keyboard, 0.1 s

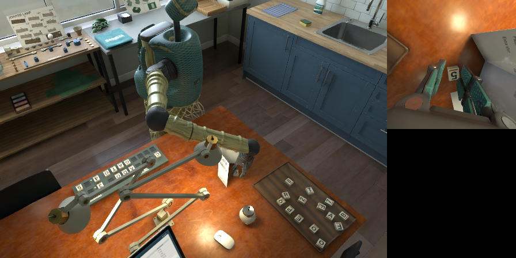R 216 1244 904, -17 98 10, -88 -20 44, 37. Base. Camera 1301, -2 71 71, 100 3 0

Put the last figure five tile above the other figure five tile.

> a2 f2 w4 k1 q4 l1
